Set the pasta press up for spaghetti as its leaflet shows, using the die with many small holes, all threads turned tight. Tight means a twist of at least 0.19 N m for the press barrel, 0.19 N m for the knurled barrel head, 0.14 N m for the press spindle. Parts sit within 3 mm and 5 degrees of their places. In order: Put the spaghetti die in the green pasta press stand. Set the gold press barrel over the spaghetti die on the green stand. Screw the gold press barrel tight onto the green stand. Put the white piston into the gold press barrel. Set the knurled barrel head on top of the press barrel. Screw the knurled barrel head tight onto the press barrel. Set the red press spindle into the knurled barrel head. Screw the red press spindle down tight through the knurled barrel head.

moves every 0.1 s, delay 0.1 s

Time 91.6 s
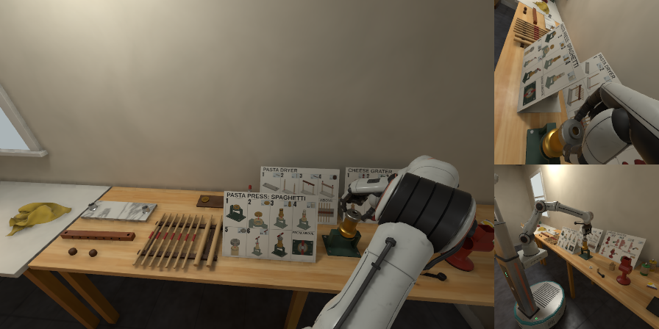C532 R612643388500600499427501568031t521532677i522604678m509563593r486559583l469558575e567553303

R498502499501522500500m500499504r500499503l501499503
R498502499501522499500m500500504r500499503l501499503
R498502500500522499500
R498502500500522499500m500500502r500500502
R498502500501522499500
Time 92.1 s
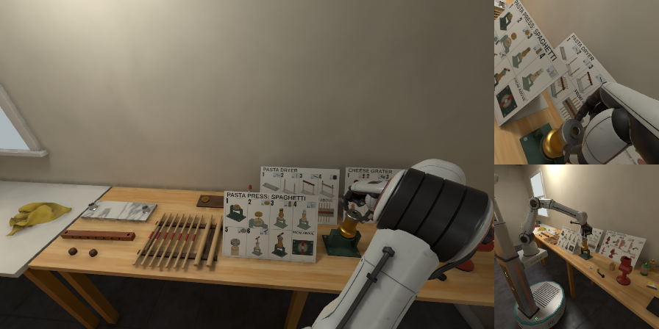C532 R612644388500600499464501593031t520532676i522606678m509562599r486558588l470556579e558544294

R498502500501522499500
R498502500500522500500
R498502500500523500500t505506500l500500501
R497501500501523499500t505507499i500496499
R497500500501522499500t505508499i500495499l501500500
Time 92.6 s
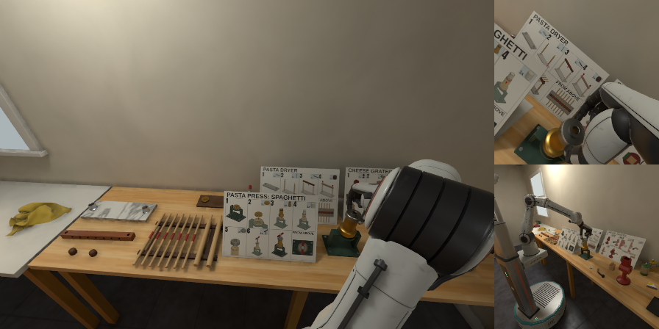C532 R612644388499600499500501600032t519531677i522607678m509562600r486558589l469556580e551540289

R498500500500522499500t505510498i500494499m500500499r500500499
R498500501500523499500t506511498i500492499r500500498l501501499
R497500501500522499500t506511498i500492499m500500498l500501498
R496500501500521499500t507513498i500492499r500500498
R496500501500520499500t508514498i500491499m500500498
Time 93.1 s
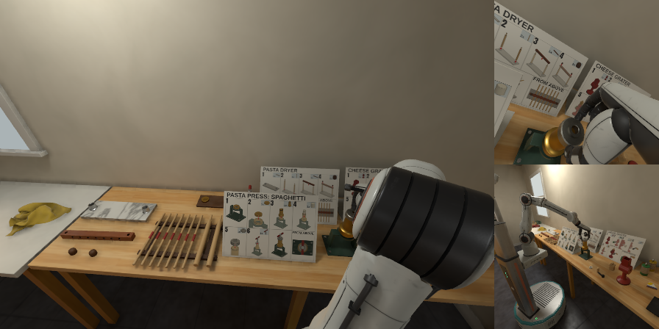C532 R613644388500600500543500590031t516532676i522606677m509562598r486558587l469557578e542537284

R497500501500519499500t510515498i501490499
R497501502500518500500t511516498i501489499m500500498r500501499l501500499
R497500502499518500500t511517497i501488498r500501498
R499500500500500500500
Rt509519496i500486497m500501499l500501499
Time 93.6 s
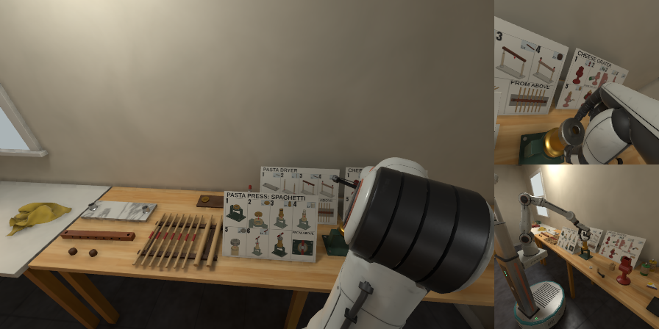C532 R612644388500600500565500576031t519532676i522606678m509562596r486559585l470557577e540537284

Rt507519496i501484497m500501498r499500498l500501499
Rt503520496i501483498l500501498
Rt503521495i502483497r500501498
Rt503522495i502482497m500500499
R499501501500503500500t503523495i502480497r500501499
R499501503500508500500t503524494i502480496m500500498l501500499
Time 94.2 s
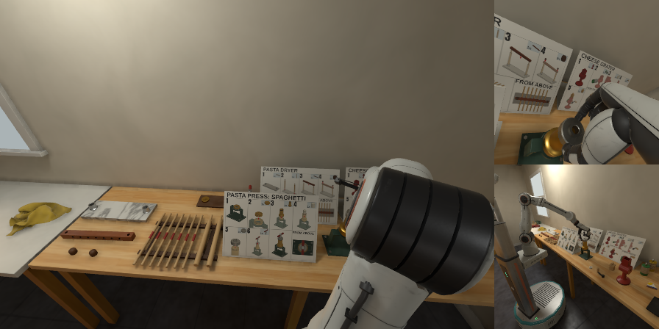C532 R612644388500600500560500580031t523532676i521606678m509563593r486560583l469558575e540537283

R498502503500511499500t503525494i502479496r499500499
R499502502500512499500t505527494i502478496r500501498
R500501501500509500500t508528493i502478495m500501499l500501499
R500502501500505500500t511529493i502477495m500501498
hold
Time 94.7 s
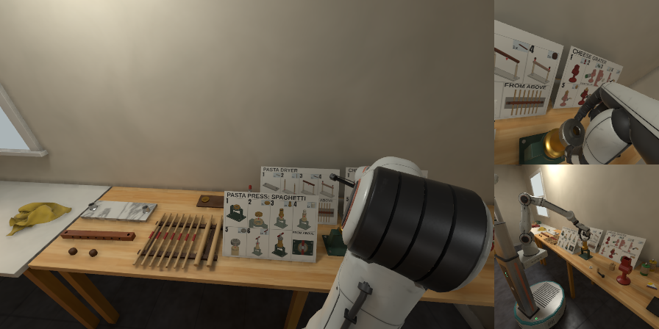C532 R612644388500600500571500570031t516532676i522605678m509563591r486561581l469559574e539537284

hold
R500500500500500500500t512530493i501476495m500500499r499501499l500500499
hold
Rt513530493
hold
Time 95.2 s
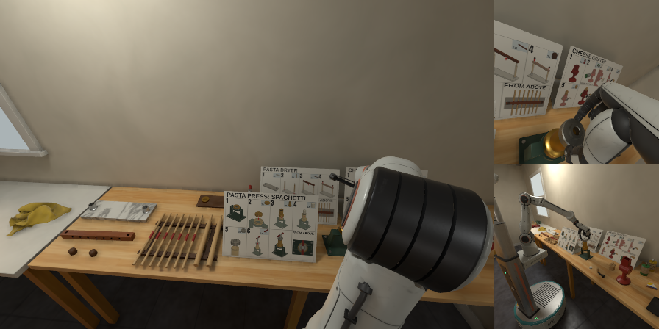C532 R612644388500600500571500570031t517532676i522605678m509564589r485561580l469559573e539537284

hold
R500500500500500500500
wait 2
Rt513530492r500500499
Rt509520496i501484497
Rt502505500i500496500r500500499
Rt499499500i500501500r500500501
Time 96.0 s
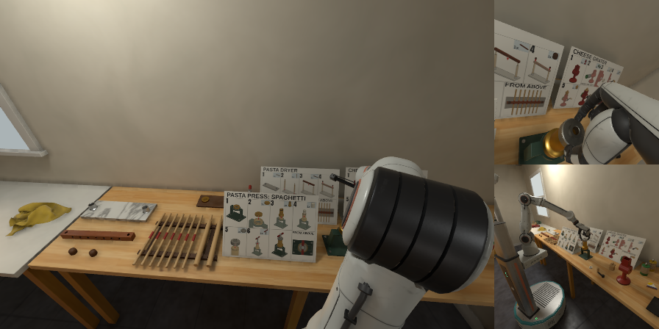C532 R612644388500600500570500571031t518532676i522605678m509564589r485561580l468559572e539536284

R499500500t500499500i500502500l499500500
Rt501499500i500502500
Rt501498500i500502500
Rt502491500i500507500m500499504r500499502l501499503
Rt503488500i500509500m500498509r500498506l502499504
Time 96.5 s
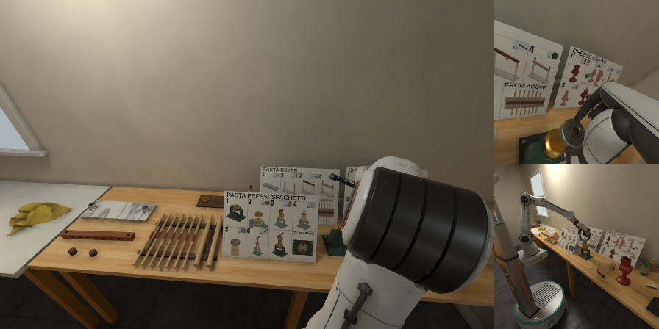C532 R612644388500600500571500571036t517529677i522608678m509564589r486561581l467559572e539536284

Rt503492500i500506500m500497511r500500506l502497507
Ri499500500m500499510r500498508l501499503
R500495500500502500500t501508500i499495500m500500508r500497508l501498508
R500481500500503500500i500490500l501499506
R496467499501504500500t500509500i500488500r500499503
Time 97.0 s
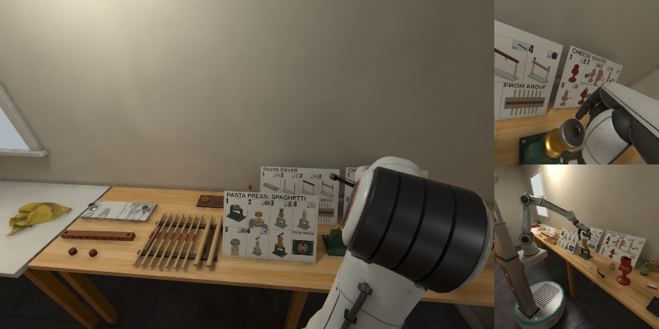C532 R612643388500600500572500570046t521521677i521613678m509561603r486558591l469556580e539536284

R485458494503507500500t500511500i500488500
R471459490504509500500t501503500i501497500
R460465489504510501500t500499500i500499500
R453474491504511501500t500502500i500496500
R448481495503511501500t500507499i500493499m500500499r500500499l501500499
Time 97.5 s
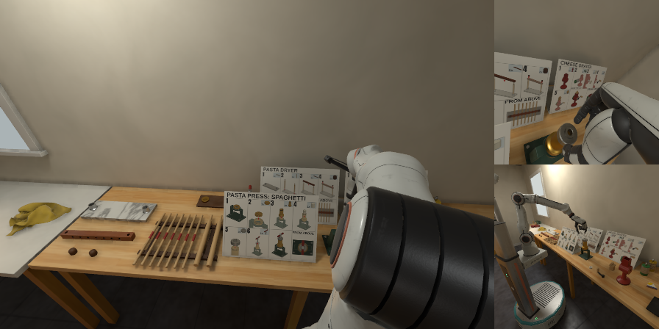C532 R599623385500600508582496557030t521530677i522602678m509561605r486557594l470556585e527534267

R446485500503511502500t501501500i500499500m500501500r500501500l501500500
R446490505503510502500t501500500i499500500r500501500
R445494510504510502500t501509498i501491498m500500498r500500498l500500499
R446497514504510502500t500502500i500498500m499500500r500499500l500500501
R447500518504510502500t500507499i501494499m500500499r500500499l500500499
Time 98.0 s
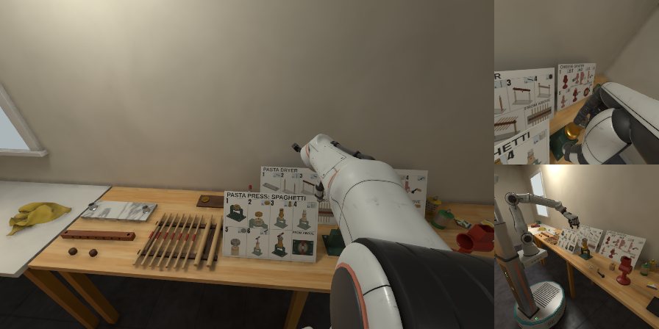C532 R573616387501599516591492540022t522536676i522596677m509562605r486557593l470556584e526534260

R448502523503510502500t499496501i499505501
R450505526503510502500i499503501m500500501r500500501l500500501
R452507529504510502500l500500501
R454508531504511502500
R456510533504510502500
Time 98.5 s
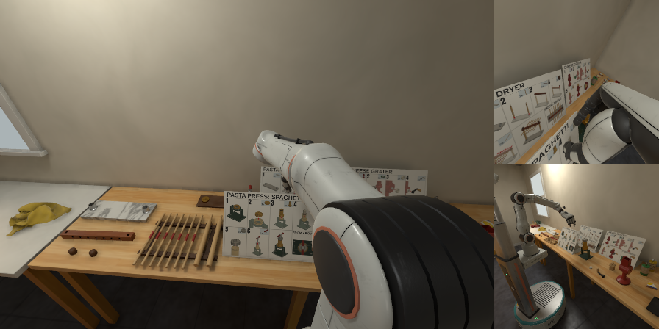C532 R544617402504597524598491518022t521536676i521597678m509562605r486557594l469556585e525535279

R459512534505510502500
R461513536505510502500
R462514538505510502500
R464516539505510502500
R467517539505510501500
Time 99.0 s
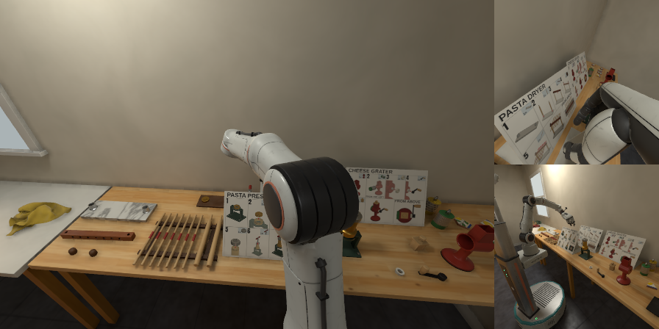C532 R525622420508595531600492499023t521536676i521597678m509562605r486557594l469556585e517541300

R469519539506510501500
R471522539506510502500
R474523538505509502500
R478524536505508501500
R482525532505508501500
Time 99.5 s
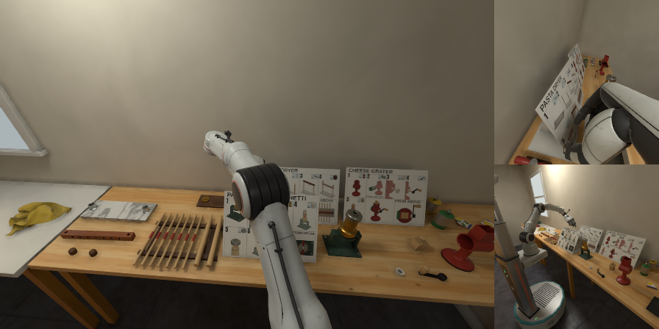C532 R508633442513592537597495478023t521536676i521597678m509562605r486557594l469556585e504561326

R485525528505507501500
R488524524505506501500
R491525518504506501500
R494526515503505501500
R496526512503504500500
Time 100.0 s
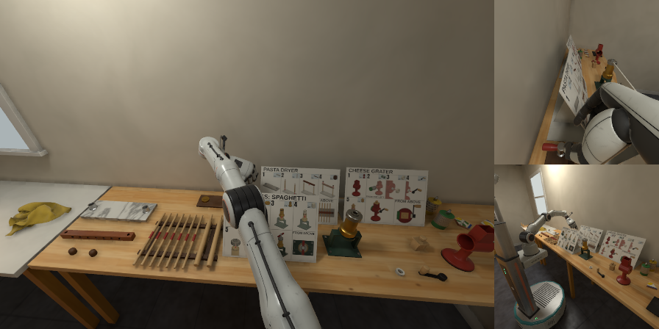C532 R500647456518590541593498463023t521536676i521597678m509562605r486557594l469556585e496589342

R498526507503503500500
R499523502502502501500
R500511500
hold
R501498499
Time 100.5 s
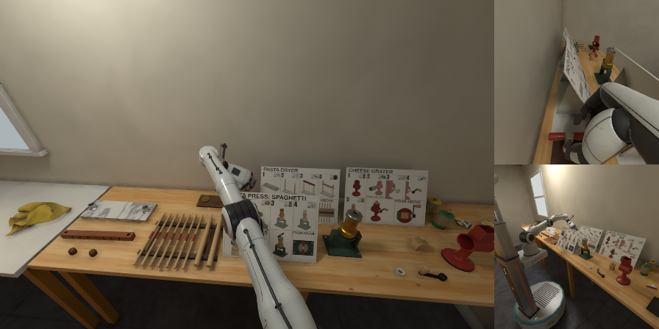C532 R499660460520588543591500458023t521536676i521597678m509562605r486557594l469556585e494605347

hold
hold
hold
R502499499
R503499499
hold
